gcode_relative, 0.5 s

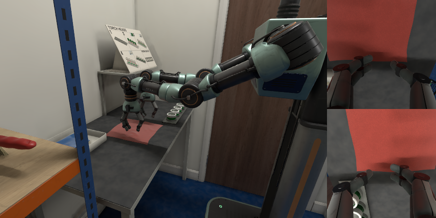R 643 -89 816, -4 0 -100, 100 0 -4, 38, tips 0 -28 146, 12 27 146, -12 27 146. L 641 107 816, -4 0 -100, -100 -1 4, 38, tips 0 28 146, 12 -27 146, -12 -28 147. Base. Camera 231 819 1216, 31 -89 -34, -94 -34 3

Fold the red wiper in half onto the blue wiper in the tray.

T1 G91 G1 X-1.2 Y0.0 Z1.7 A0.0 B0.0 C0.0 S38.7
T2 G91 G1 X-1.1 Y-0.1 Z1.3 A0.0 B0.0 C0.0 S38.6
M100 (base) 38.0 0.8 0.1
